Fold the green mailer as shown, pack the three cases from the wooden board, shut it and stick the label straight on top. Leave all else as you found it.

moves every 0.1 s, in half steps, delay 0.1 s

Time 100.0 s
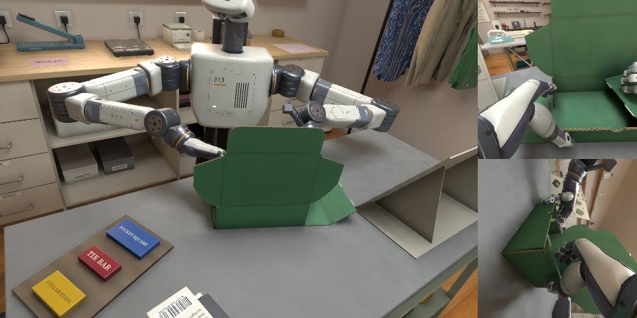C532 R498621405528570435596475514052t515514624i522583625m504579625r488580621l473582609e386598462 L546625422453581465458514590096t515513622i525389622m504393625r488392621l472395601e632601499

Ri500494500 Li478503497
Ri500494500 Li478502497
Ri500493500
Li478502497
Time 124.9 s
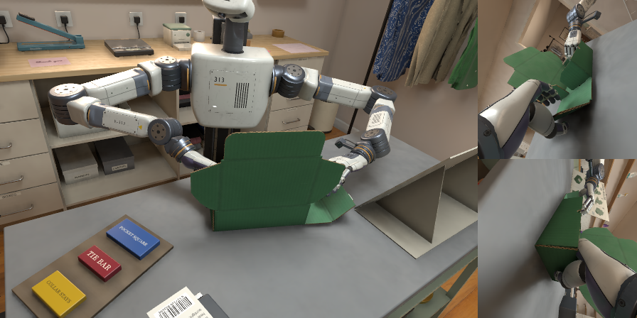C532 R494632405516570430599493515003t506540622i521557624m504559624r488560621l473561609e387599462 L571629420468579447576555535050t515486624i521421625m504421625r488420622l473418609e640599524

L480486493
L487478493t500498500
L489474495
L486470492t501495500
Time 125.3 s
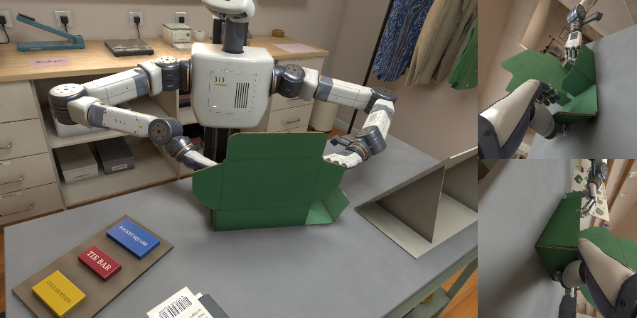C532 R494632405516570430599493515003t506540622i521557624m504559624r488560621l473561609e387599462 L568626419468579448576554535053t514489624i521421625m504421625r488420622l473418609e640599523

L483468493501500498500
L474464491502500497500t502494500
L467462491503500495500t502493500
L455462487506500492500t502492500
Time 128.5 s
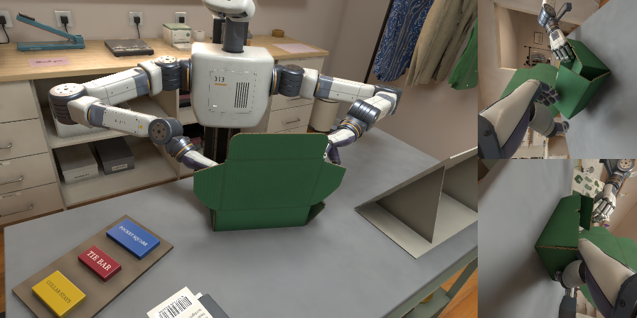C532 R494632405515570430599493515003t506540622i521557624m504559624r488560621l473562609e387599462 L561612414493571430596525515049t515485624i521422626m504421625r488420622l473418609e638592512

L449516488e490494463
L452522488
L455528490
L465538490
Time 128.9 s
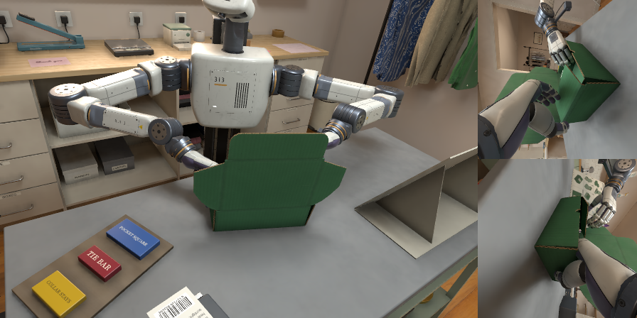C532 R494632405516570430599493515003t506540622i521557624m504559624r488561621l473562609e387599462 L553615412493571429596525515050t515485624i521420626m504421625r488420622l473418609e636591507

L476544493i500500499
L487532493
hold
hold
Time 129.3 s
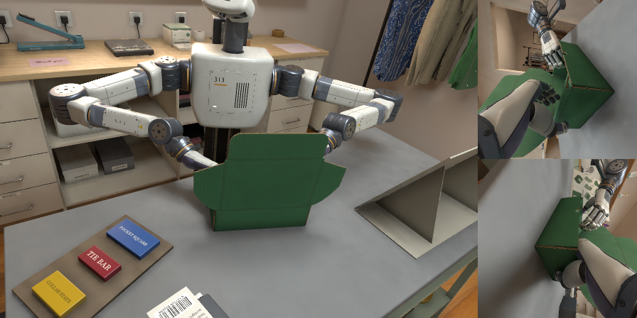C532 R494632405516570430599493515003t506540622i521557624m504559624r488560621l473562609e387599462 L549621411493571430596525515050t515485624i521420625m504421625r488420622l473418609e635593503

hold
L504518501500498493500t500489500m500511500r500511500l500511500
L509530504499496487500t500492499i500504500m500502499r500506500l500506500
L510530503499496487500
L507518497t500495499i500508500m500500499r500503500l500503500
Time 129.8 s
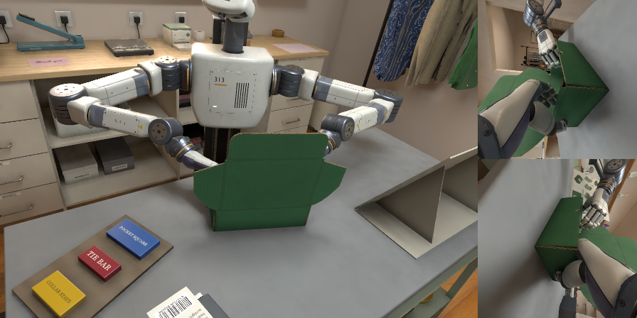C532 R494632405516570430599493515003t506540622i521557624m504559624r488560621l473562609e387599462 L550624412498570429597520517040t515478624i521420625m504426625r488427622l473425609e635594504

L505512493501498496500m500502500
L505510493499500494500l500503500
L507510493500500493500
L507510493
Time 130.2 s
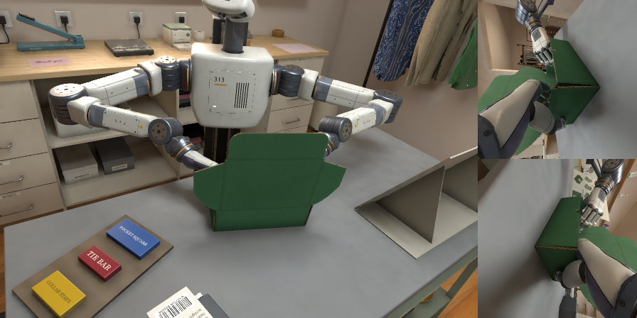C532 R494632405516570430599493515003t506540622i521557624m504559624r488561621l473562609e387599462 L551626412500570429597517517035t515474624i520422625m504426625r488430622l473428609e635594504

L509512491501498496500i500506500
L509514494
L509516494t500498500i500507500m500502500r500501500l500501500
L508516496t500496499i500507499r500502500l500502500
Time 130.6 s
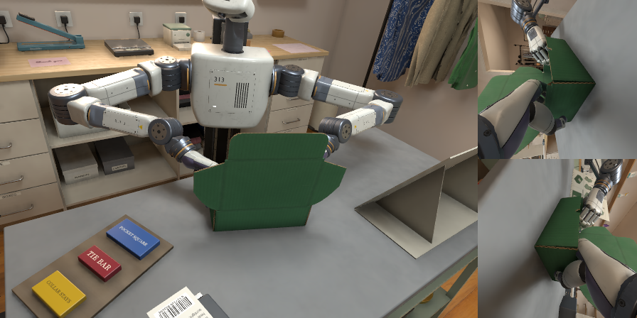C532 R494632405516570430599493515003t506540622i521557624m504559624r488561621l473562609e387599462 L552628412502570429597515517034t515474624i521424625m504427625r488430622l473428609e635595504

L506512495t500495499i500507499m500503500
Lt500494499i500508499m500503500r500502500l500502500
L505508493501500498500t500495499i500508499m500504500
Lt500495499i500509499r500502500l500502500
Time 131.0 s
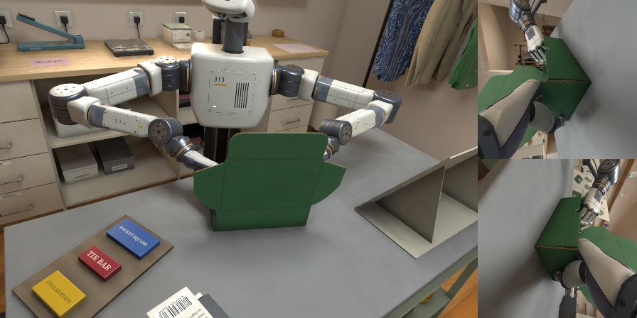C532 R494632405516570430599493515003t506540622i521557624m504559624r488561621l473562609e387599462 L552629412502570428597515517027t516469623i521425625m504428625r488432622l473430609e635595504

Lt501495499i500510499m500505499r500502500l500502500
Lt501494499i500511499m500505499l500502500
L506508495t501494498i500511498m500505499r500502499l500502500
Lt500493498i500512498m500506499r500503499l500502500
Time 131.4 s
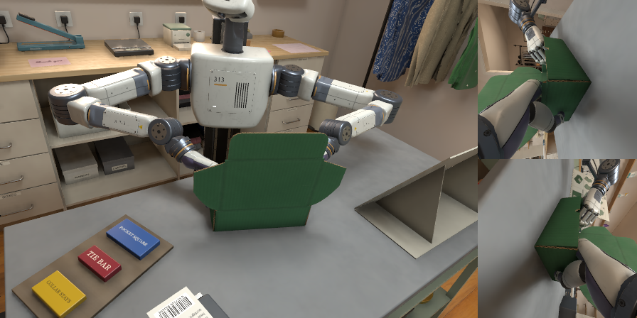C532 R494632405516570430599493515003t506540622i521557624m504559624r488561621l473562609e387599462 L552629412502570428597515517019t516463622i520428626m504430625r488433622l472432609e635595504

Lt500493498i500513498m500507499r500504499l500502500
Lt501492497i500513497r500503499
Lt501491497i500513497
L506508495t502490497m501506498r500503499
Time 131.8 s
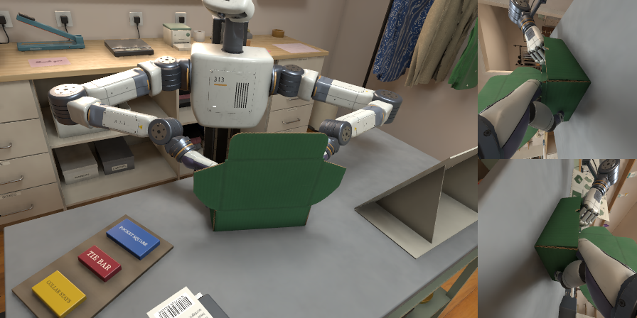C532 R494632405516570430599493515003t506540622i521557624m504559624r488561621l473562609e387599462 L552629412502570428597515517016t516462621i521430626m504432625r487434622l472434609e635595504

Lt502489496i500513497
L506508495t502487495i500515496m500508497l500501500
L506510495t502486494i500516496m500509497l500502500
Lt502485494
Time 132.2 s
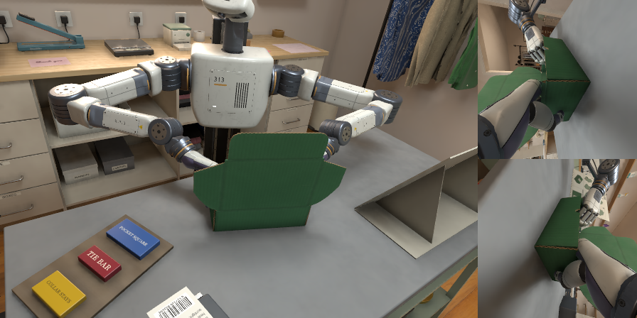C532 R494632405516570430599493515003t506540622i521557624m504559624r488561621l473562609e387599462 L552629412502570428597515517014t515461621i521431625m504432625r487435621l472435609e635595504

Lt503484494i499516496r501504499
Lm500509497l500501500
L503510495t504483493i499516495m500510497
Lt504482492i499517495l500501500
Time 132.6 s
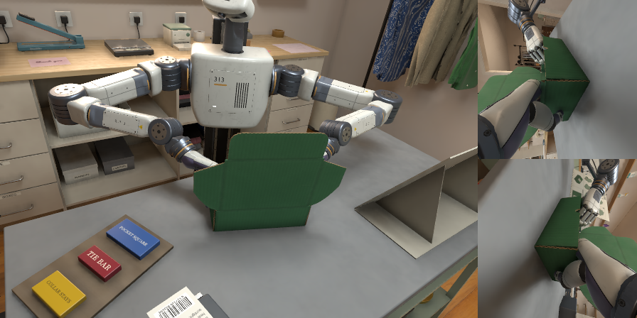C532 R494632405516570430599493515003t506540622i521557624m504559624r488561621l473562609e387599462 L552629412502570428597515517012t515460621i521432625m504433625r488435621l472436609e635595504

Lt504480492i500518495m501511497l500501500
L505510493t505479491r500505499
L505508493t505478490i500518494m501511496l501503499
L503506495t505477489i499519494m500512496
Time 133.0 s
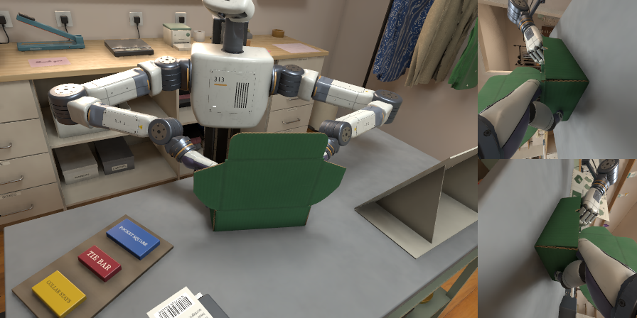C532 R494632405516570430599493515003t506540622i521557624m504559624r488561621l473562609e387599462 L552629412502570428598514517010t515459621i522434625m504434625r488435622l472436609e635595504

L503504495t506476488i499520493r500506498
L503502495
L503500495t506474487m501512495l500502500
L503498495
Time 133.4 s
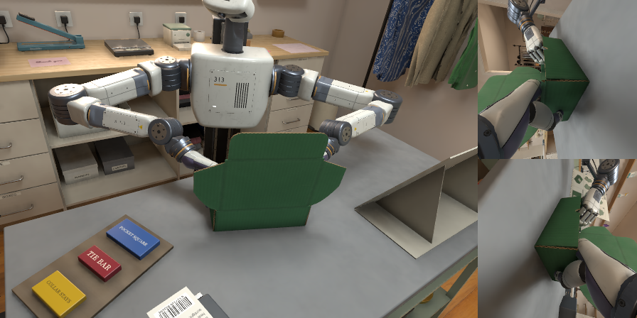C532 R494632405516570430599493515003t506540622i521557624m504559624r488561621l473562609e387599462 L552629412502570429598514517010t515460621i522435625m504435625r487436622l472437609e635595504

hold
hold
hold
L500502497500500500500
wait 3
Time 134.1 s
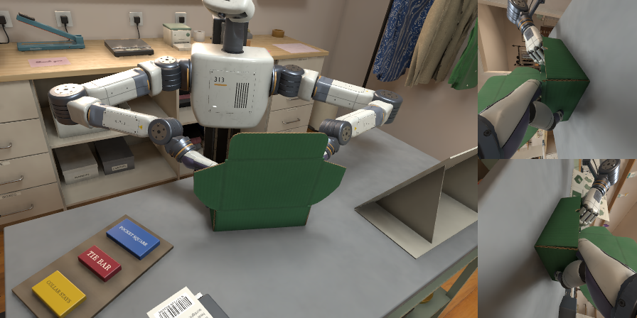C532 R494632405516570430599493515003t506540622i521557624m504559624r488561621l473562609e387599462 L552629412503570429598513517010t516460622i522435625m505435625r487436621l473437609e635595504

L501502496t504484493i498512496m500507497r500503499
L503502495t501497499i500502500m500501500r500501500l500501500
L503502495500498503500t500502500i500498500m500498500r500498500l500498500
Lt500503500i501497500m500497500r500497500l500496500
Ll500497500
L502502494
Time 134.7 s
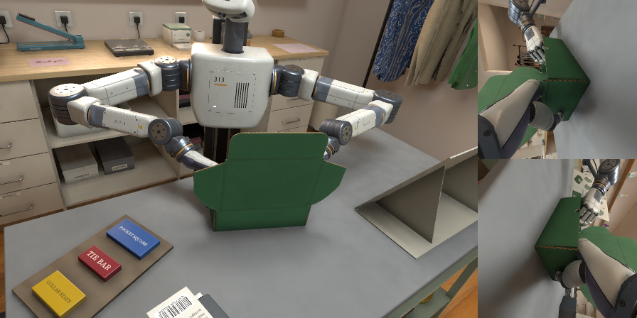C532 R494632405516570430599493515003t506540622i521557624m504559624r488561621l473562609e387599462 L552629412502570429597514517017t516462622i522430626m505431626r487433622l473435609e635595504

hold
Li500502499
L500504497i500503499m500502499
hold
hold
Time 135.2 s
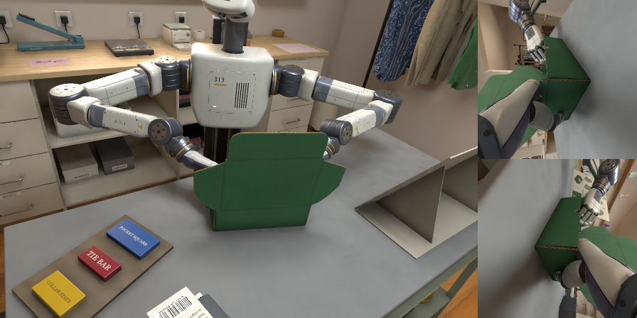C532 R494632405516570430599493515003t506540622i521557624m504559624r488561621l473562609e387599462 L553629412502570429597515517018t516463622i523430625m505431626r487433622l473434609e635595504

L498504496i499503500
Lt499504503i498501500m499500500r500505500l500505500
L498506499i498500500
Lt500502502r500505500l500505500
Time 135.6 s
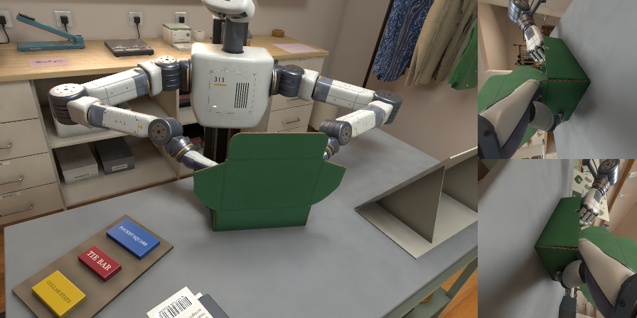C532 R494632405516570430599493515003t506540622i521557624m504559624r488561621l473562609e387599462 L552629412502570429597515517021t515466624i521430626m504431625r487435622l473437609e635595504

Lt500497501r501500500l500506500
Lt500496500l500501500
Lt500496500
Lt500495500l501499499
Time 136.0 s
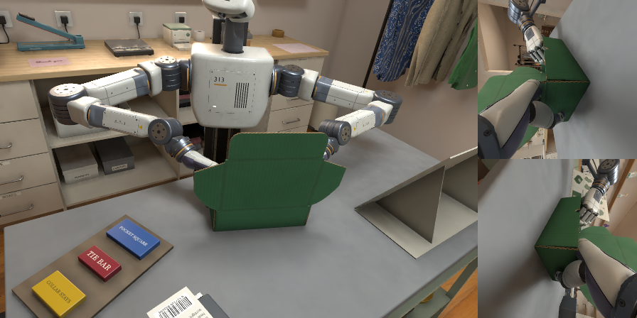C532 R494632405516570430599493515003t506540622i521557624m504559624r488561621l473562609e387599462 L552629412502570429597515517019t515464625i521429625m504431625r488434622l472439610e635595504

Lt501489496i500507499m500503499r500503499l501496499
L501504496t503477490i500514497m501508498r500505498
Lt505466481i500520494m501511496r500507498l500498500
L498502496500500500500
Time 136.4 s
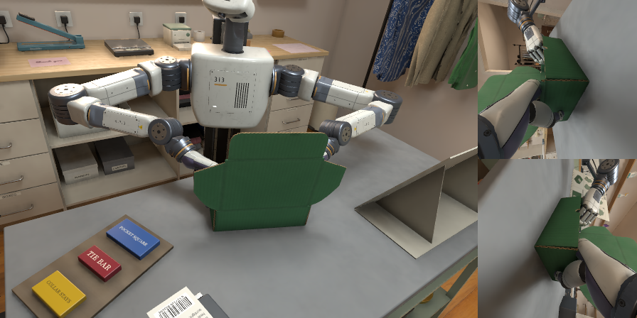C532 R494632405516570430599493515003t506540622i521557624m504559624r488561621l473562609e387599462 L553630412502570429597514517011t515459623i521433625m504434625r487435622l473435609e635596504

Lt505468483i499517494m500510496r501507498l500501500
L497502498l501503500
hold
L498504496t506469483
hold
L498504496
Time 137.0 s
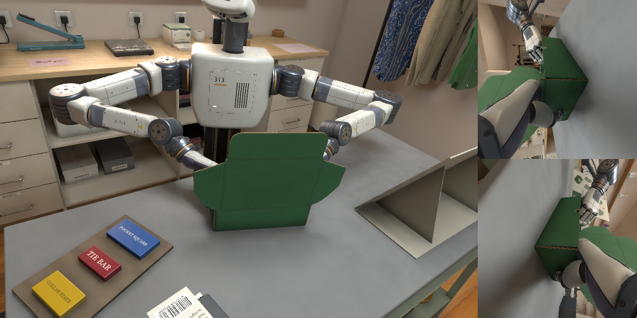C532 R494632405516570430599493515003t506540622i521557624m504559624r488561621l473562609e387599462 L553630412503570428598514517009t514459623i520435625m504435624r488435622l473436609e635596504

hold
L498506496
hold
hold
L498506496
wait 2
L498512496
L498518496
L498522496t507470484m500508497r500507498l500501499
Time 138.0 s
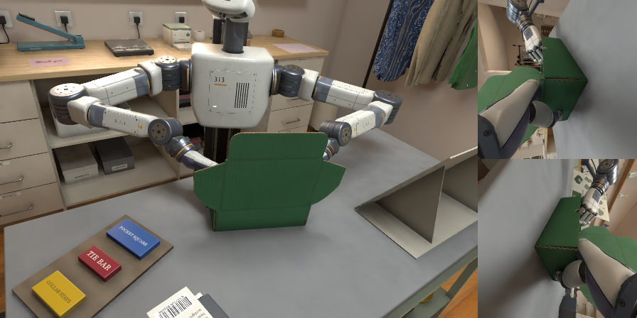C532 R494632405516570430599493515003t506540622i521557624m504559624r488561621l473562609e387599462 L553630412503569428598514517008t514458623i520435624m504435624r488435622l472435610e635596504

L498526496
L498530496t509470484i500514495l501503499
L498534496t507469483i500515495r501505498l501502500
L498540496
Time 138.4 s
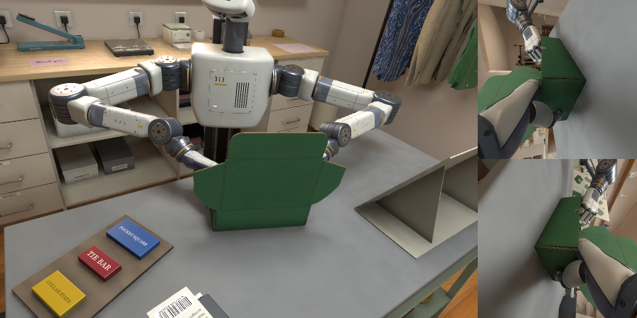C532 R494632405516570430599493515003t506540622i521557624m504559624r488561621l473562609e387599462 L553630413502569428597515517007t512458623i520437624m503435624r487435622l472434609e635596505

L499544494
L499548494m501506498r500504499
L499552494i500511496
L499556494
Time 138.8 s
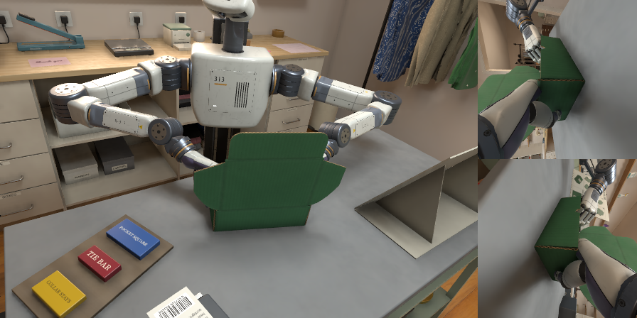C532 R494632405516570430599493515003t506540622i521557624m504559624r488561621l473562609e387599462 L553631413503570429597515519003t509457622i520440623m504437624r488436621l471433610e635597504

L500560493t510470484
L500566493
L500568493
hold
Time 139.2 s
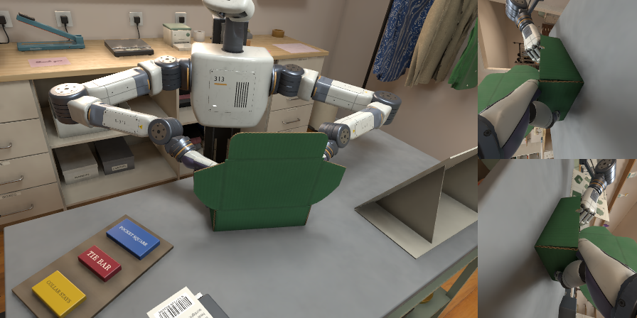C532 R494632405516570430599493515003t506540622i521557624m504559624r488561621l473562609e387599462 L553632413503571430597515520003t506457622i520440623m504438624r487436621l471433610e635597504

L501562491
hold
hold
hold
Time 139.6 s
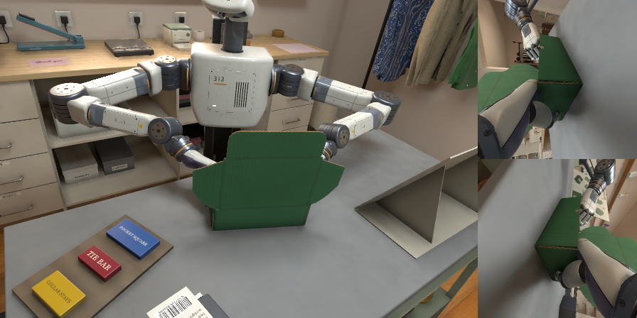C532 R493632405515570430599493515003t506540622i521557624m504559624r488561621l473562609e387599462 L552633413503572430597515520003t505457621i520441623m504438623r487436621l471433610e635597504

R500518490t507517494i499492497m500497498r500498499l500499500 L504552491t507484494i500505498m500502499r500502499l501502500
R500514490500498500500t500501500i500499500m500499500r500500501l500501500 L503542492497504498500t500501500i500501500m500501500r500501500l499500500
R501510491t500498500i500502500m500502500r500502500l500502500 L502530494497502498500t500502500i500498500m500498500r500498500l500498500
R500506493t501496500i500504500m500504500r500505500l500503500 L502518494496502499500t501503500i500495500m500495500r500495500l500496500
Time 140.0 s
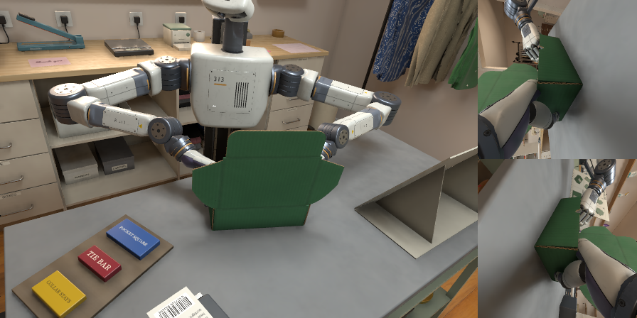C532 R494633405515570430599493514006t505538623i521558624m504560625r488561622l473563609e386599462 L551633414503573432597515520006t503461622i520440623m504438623r487436621l471433610e635597503

R499500494t503487500i500512500m500510500r500511500l500509500 L503506495493500500500t504515501i500487501m500488501r500489500l501490500
R498492496498500499500t507480501i500517501m500514501r500511500l500513500 L503492495494500501500t508521502i501486502
R497464498505500496500t508483501i500512501m500511501r500509500 L504464501500498500500t510519502i501492502
R496436502512502497500t506492501 L503434507504498501500t507509501i501497501m500498501
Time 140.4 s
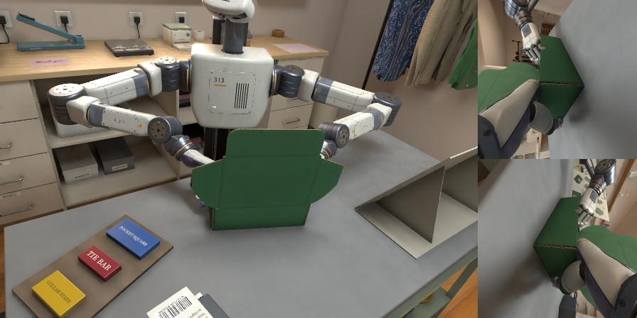C532 R493630405516571431599492514037t511521623i521573625m504573625r488573621l473575609e386598462 L552631413503574433597516521037t511479624i520427625m504427624r487425621l472424610e635596504

R496416502516502494500 L499416512509498501500m500499501
R496420502518504496500t501496501i500505500m500505500r500506500l499506500 L499416512512498501500t501504500i500494500m500495501r500495500l501495500
R492432497517508493500t501484500i500517500m500517500r500516500l500515499e502480497 L501430508512494504500t501507500i500492500m500492500r500493500l501493500e498464496
R490448493516514492500t501483500i500517500m500517500r500516500l500516499e500474500 L504444508513490507500l500493500e500476500
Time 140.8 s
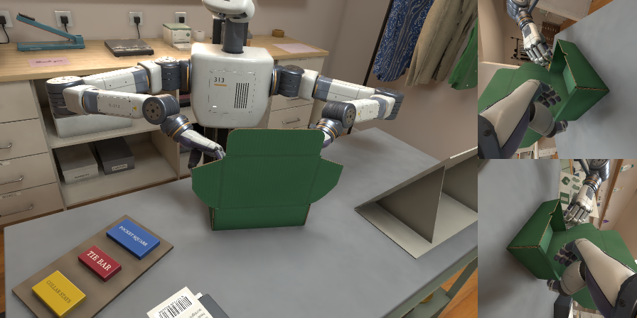C532 R492614405517578439599487510050t514514624i521580625m504580625r488580622l472583609e387591461 L552615416503579438596515524047t514484624i521422625m504422625r487421621l473419610e635590503

R485470490513522492500r500513500 L510464507512484511500i500496500e503482507
R483484483511530491500l500504499 L512476504510480514500
R481500482511534491500r500502500 L516490502508476516500
R481506479510536490500i500501500 L516498502508476516500
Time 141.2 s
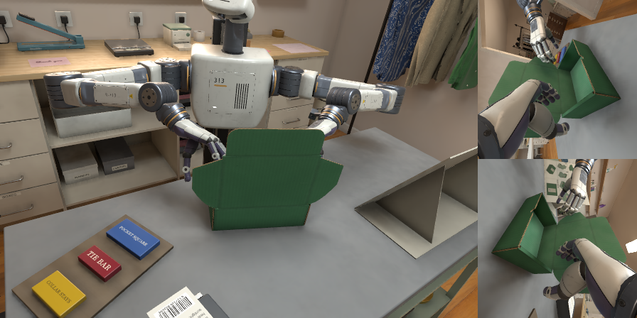C532 R489610403511582444598481491075t515502624i521592625m504592625r488593622l473593608e386588462 L554609417503583444590521538055t515488624i521418625m504418625r487418621l472415610e635587504

R479506478510538490500 L516498502510476517500
R478506479510538490500 L516498502509476519500
R478504479510538490500 L517498500507474517500
R479506478509538491500 L518498503507474517500
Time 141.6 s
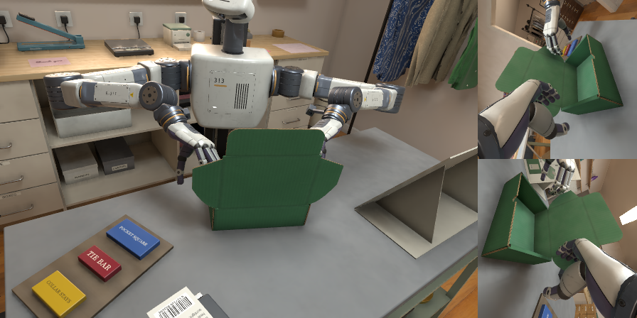C532 R484611399503586448590475464076t515501624i521592625m504592625r488593622l473594607e386589462 L557609417502587450579529554055t515488624i521418625m504418625r487418621l472415610e636588507

R481504479509538491500 L516496502510476517500
R481506479510538490500 L516496502510476517500
R479504478508538489500 L517498500510474517500
R477506476510538490500 L518498503508474516500
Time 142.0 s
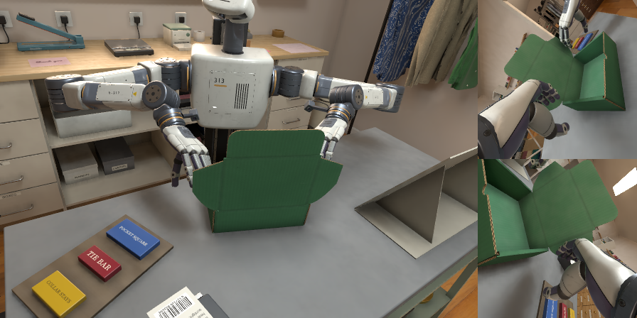C532 R480612394496589454576472441076t515501624i521592625m504592625r488593622l473594607e387590461 L561608418500590456565534568055t515488624i521418625m504418625r487418621l472415610e637588509

R478504479509538491500 L518498503507476517500
R479504478509538491500 L518496503507476517500
R479504478509536491500 L516496502510476517500
R477506476510538490500e514496488 L516496502510474517500
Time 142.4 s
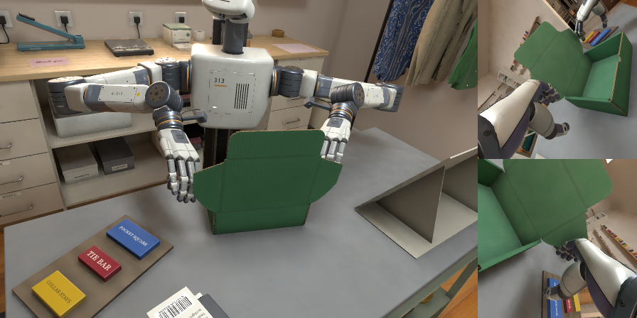C532 R475613390491592461556472422076t515501624i521592625m504592625r488593622l473594607e390591458 L564607419496592461548536580055t515488624i521418625m504418625r487418621l472415610e638589511

R478506479510538490500e513492489 L517498500510474517500
R478504479510538490500 L518498503508476516500
R479504478510536490500 L518498503507476517500
R477504476509536491500 L518496503507476517500
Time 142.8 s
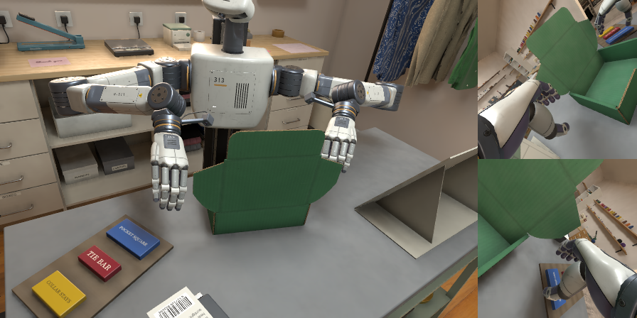C532 R471614386490595470532475409076t515501624i521592625m504592625r488593622l473594607e393590456 L567607419491593466529536589055t515488624i521418625m504418625r487418621l472415610e638588513

R476506478509538491500 L518496503510474517500
R478506479510538490500 L518496503510474517500
R477504476510538490500 L519498501510474517500
R477504476510536490500 L519498501508476516500
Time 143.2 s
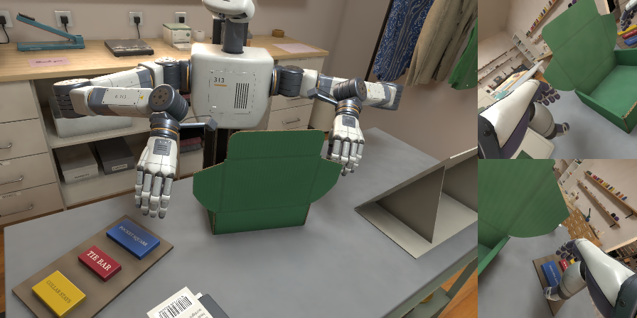C532 R467615383490597478508479403076t515501624i521592625m504592625r488593622l473594607e396590454 L570606420486594469511533594055t515488624i521418625m504418625r487418621l472415610e638588514

R477504476510538490500 L518498503508476516500
R476504478509538491500 L516498502507476517500
R476504478510538493500 L518498503509474519500
R476504478510536493500e525492486 L518498503510476517500
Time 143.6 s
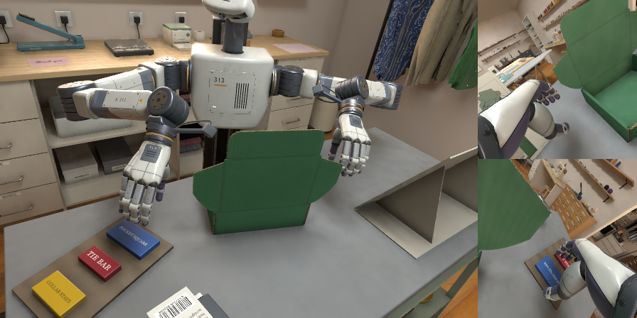C532 R462616379492599487481486403076t515501624i521592625m504592625r488593622l473594607e400590451 L573606420480594471491527596055t515488624i521418625m504418625r487418621l472415610e639588515

R476506478510536490500e521494488 L518496503510476517500
R476506478510538490500e524494487 L518496503508476516500
R476506478510538490500 L518496503508474516500
R478504479509536491500 L515498503508476516500
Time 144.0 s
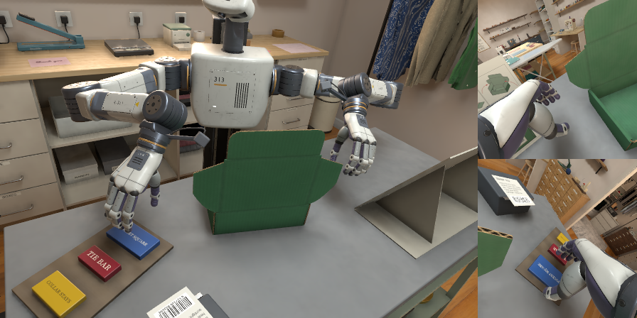C532 R457617374498600497454496411076t515501624i521592625m504592625r488593622l473594607e406589448 L577605421473592473470518594055t515488624i521418625m504418625r487418621l472415610e639588515

R485502487505524493500 L512498501506484512500
hold
hold
R500500500
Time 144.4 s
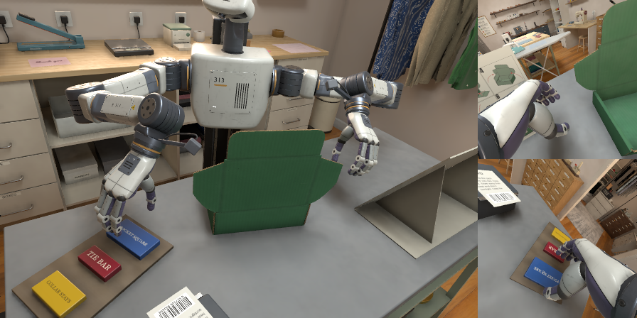C532 R455617373500600499444500417076t515501624i521592625m504592625r488593622l473594607e408589447 L578605421470592474462514592055t515488624i521418625m504418625r487418621l472415610e639588515

hold
hold
L499500502
R499500502 L499498504
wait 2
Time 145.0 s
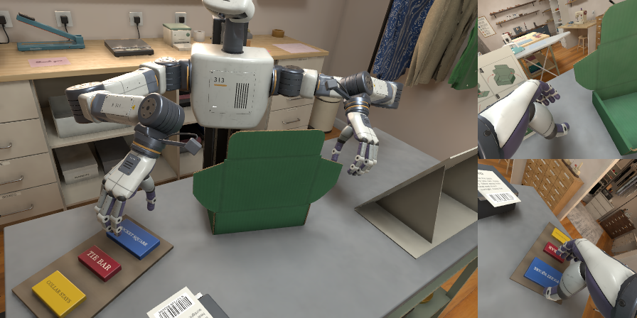C532 R455618373500600499445500417076t515501624i521592625m504592625r488593622l473594607e407589447 L578605422470592474463514592055t515488624i521418625m504418625r487418621l472415610e639588516

hold
R500524497500502500500
R500546497
R498558499502502501500
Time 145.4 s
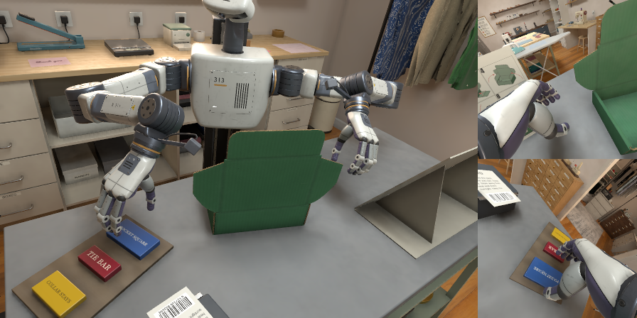C532 R455620372500600499444500417076t515501624i521592625m504592625r488593622l473594607e407591447 L578604422470592474463514592055t515488624i521418625m504418625r487418621l472415610e639588516

R498552499500502500500
R500548500
R500544500
R500528500e500508500
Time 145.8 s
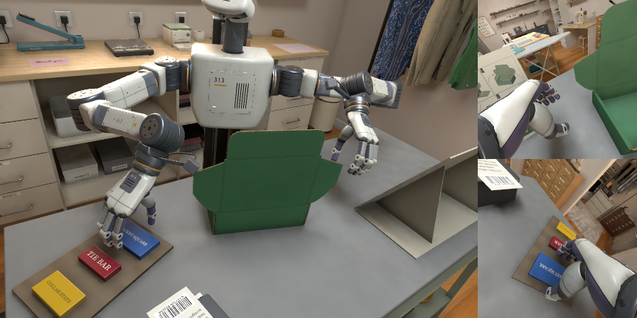C532 R455630372500600500443500418076t515501624i521592625m504592625r488593622l473594607e407595447 L578604422470592474463514592055t515488624i521418625m504418625r487418621l472415610e639588516

Re496498502
hold
Rt500508500i500494500m500494500r500494500l500495502
Rt500514500i500488500m500488500r500488500l500489502
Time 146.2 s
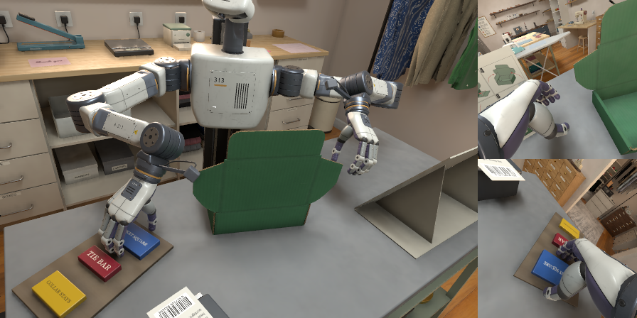C532 R455633372500600499443500418076t515501624i521592625m504592625r488593622l473594607e406596448 L578605422470592474463514592055t515488624i521418625m504418625r487418621l472415610e639588516

Ri500488500m500488500r500488500l500488501
Rt500504500i500498500m500499500r500494500l500495500
Rt501516499i500494500m500498500r500496500l500497500
Rt502531494i500486498m501494498
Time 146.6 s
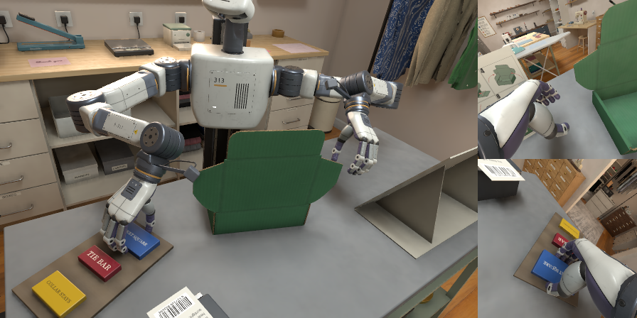C532 R455633372500600499443500418057t515511624i521583625m504583625r488582622l473583609e406596448 L578604422470592474463514592055t515488624i521418625m504418625r487418621l472415610e639588516

Rt503538490i499480497m501490498r500495499
Rt502535490r500494499
Ri499478497m500488498l499497500
Rt500531492i500480497m500489498
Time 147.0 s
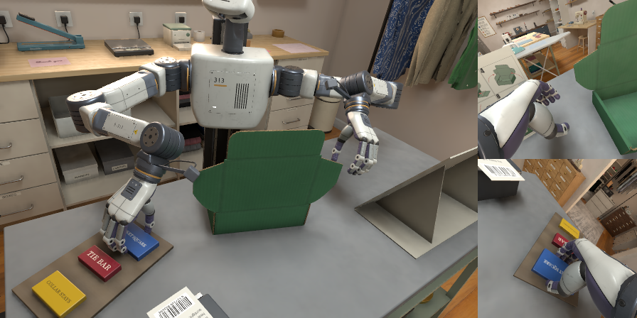C532 R455633372500600499443500418052t517516624i520583625m504583625r487582622l473581610e406596448 L578605422470592474463514592055t515488624i521418625m504418625r487418621l472415610e639588516

Rt500527494i500483498m500490499
Rt499522496i500486499m500492499r501496500
R500484500t498517497i500489499m500494499
R500456500t498514498i500491499m500495499r501497500
R500428500t498513498i500492499
